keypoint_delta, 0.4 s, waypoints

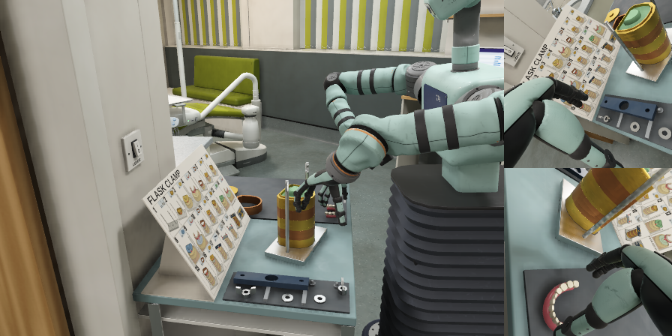R 253 573 1200, 0 100 0, -87 0 -49, 77, tips 13 -5 105, 18 84 105, 3 84 105. L 127 377 729, -1 100 1, 71 1 -70, 81, tips 13 10 103, 18 -89 104, 3 -90 105. Base. Camera 1396, -1 35 94, 100 4 0

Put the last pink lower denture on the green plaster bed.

R501540500497501499498499498t500501500i500498500m500499500 L500500500 B500500500
